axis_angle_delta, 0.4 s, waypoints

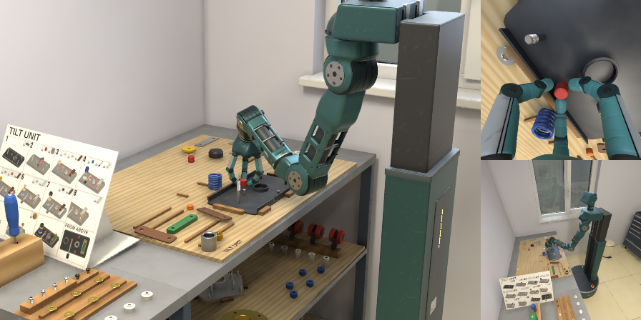R 497 -195 817, 12 -4 -99, -49 87 -9, 28, tips 0 -22 152, 19 11 152, -19 11 151. Base. Camera -614 1667 1629, 49 -81 -33, -86 -52 0

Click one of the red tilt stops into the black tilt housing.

position: 0.0 0.0 1.9; rotation: 0.31 0.95 0.02 0.5; gripper: 3.4; thumb: 0.0 -0.1 0.0; index: 0.1 0.0 0.0; middle: -0.4 0.3 0.1
base: 0.0 0.0 0.0
